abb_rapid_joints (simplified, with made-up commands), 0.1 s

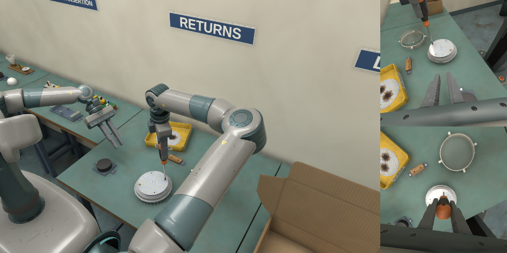R joints 108 11 -101 98 -72 80 122, 546 43 203, -1 1 -100, -62 -78 0, 32. L joints 91 67 -101 100 -46 66 -80, 539 289 135, -11 -70 -71, -99 16 0, 19. Torso joints 664. Base. Camera -49 -470 968, 65 42 -63, 54 -84 -1
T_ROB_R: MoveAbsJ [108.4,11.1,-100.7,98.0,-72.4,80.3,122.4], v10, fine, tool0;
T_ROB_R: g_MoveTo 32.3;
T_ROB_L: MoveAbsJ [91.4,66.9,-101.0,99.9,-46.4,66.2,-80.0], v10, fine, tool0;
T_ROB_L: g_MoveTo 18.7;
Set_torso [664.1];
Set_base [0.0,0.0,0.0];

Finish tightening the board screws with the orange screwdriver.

T_ROB_R: MoveAbsJ [108.3,11.0,-100.9,98.4,-72.8,80.0,122.6], v20, fine, tool0;
T_ROB_R: g_MoveTo 0.0;
